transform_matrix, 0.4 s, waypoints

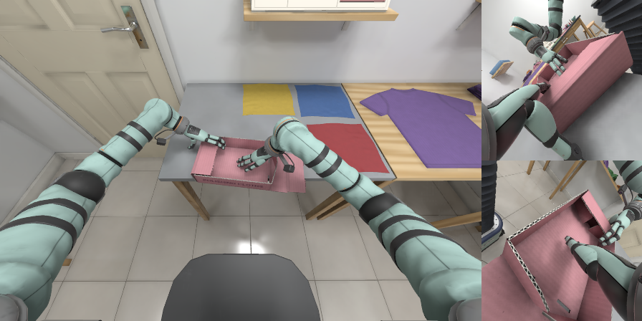R 481 -78 771, 6 -25 -97, 18 95 -24, 26, tips 46 87 62, 23 122 80, 4 130 84. L 556 132 777, -2 -18 -98, 12 98 -18, 81, tips 13 31 89, 18 -109 90, 4 -111 91. Base. Head 0 45. Camera 180 0 1281, 54 0 -84, 0 -100 0
right matrix: -0.982 0.181 0.062 0.481 0.160 0.955 -0.250 -0.078 -0.105 -0.235 -0.966 0.771; gripper: 0.026; thumb: 0.046 0.087 0.062; index: 0.023 0.122 0.080; middle: 0.004 0.130 0.084
left matrix: -0.993 0.116 -0.022 0.556 0.118 0.977 -0.180 0.132 0.000 -0.181 -0.983 0.777; gripper: 0.081; thumb: 0.013 0.031 0.089; index: 0.018 -0.109 0.090; middle: 0.004 -0.111 0.091
base: 0.000 0.000 0.000
head: 0.001 0.787

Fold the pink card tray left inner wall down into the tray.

right matrix: -0.982 0.178 0.055 0.481 0.157 0.950 -0.270 -0.080 -0.100 -0.257 -0.961 0.767; gripper: 0.011; thumb: 0.046 0.087 0.063; index: 0.022 0.121 0.081; middle: 0.006 0.121 0.094
left matrix: -0.993 0.117 -0.010 0.556 0.117 0.987 -0.112 0.138 -0.003 -0.112 -0.994 0.775; thumb: 0.013 0.031 0.088; index: 0.017 -0.105 0.093; middle: 0.003 -0.111 0.090
